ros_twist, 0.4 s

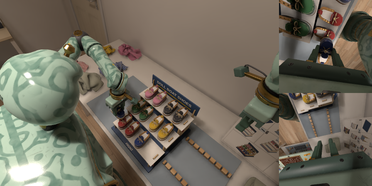R 504 -311 410, 0 0 -100, 100 0 0, 23. L 339 117 168, -8 5 -99, -99 -13 8, 39. Base. Camera 145 -281 799, 42 50 -76, 75 -66 -2

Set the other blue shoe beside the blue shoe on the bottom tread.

right_twist: {linear: {x: 0.000, y: 0.000, z: 0.000}, angular: {x: 0.00, y: 0.00, z: 0.00}}
right_gripper: {position: 0.023}
left_twist: {linear: {x: -0.001, y: -0.215, z: 0.029}, angular: {x: -0.10, y: -0.01, z: -1.62}}
left_gripper: {position: 0.034}
cmd_vel: {linear: {x: 0.000, y: 0.000}, angular: {z: 0.000}}
